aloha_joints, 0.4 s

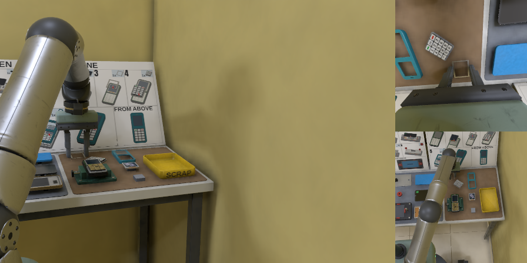R joints -58 41 18 72 -13 68 -13, 267 579 14, 0 0 -100, -100 0 0, 39. Torso joints 326. Camera 95 -636 369, 40 89 -23, 91 -40 5
[-1.011, 0.722, 0.316, 1.261, -0.223, 1.191, -0.231, 0.35, 0.326]

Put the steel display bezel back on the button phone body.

[-0.978, 0.646, 0.325, 1.323, -0.208, 1.203, -0.250, 0.27, 0.326]
